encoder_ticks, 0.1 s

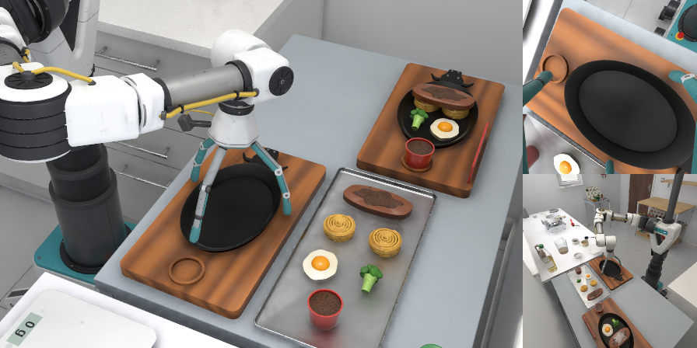R joints 112 45 -109 106 -86 92 154, 480 -204 895, -3 -23 -97, 8 97 -23, 175, tips 0 -109 192, 96 55 190, -97 56 190. Torso joints 283. Base. Camera 857 -993 1763, -27 69 -67, 93 36 0
3321,2555,804,3257,1067,3096,3805,175,0,-109,192,96,55,190,-97,56,190,283,0,0,2048

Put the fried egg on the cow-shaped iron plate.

3333,2558,817,3233,1084,3109,3773,175,0,-97,199,86,49,198,-86,50,198,283,0,0,2048
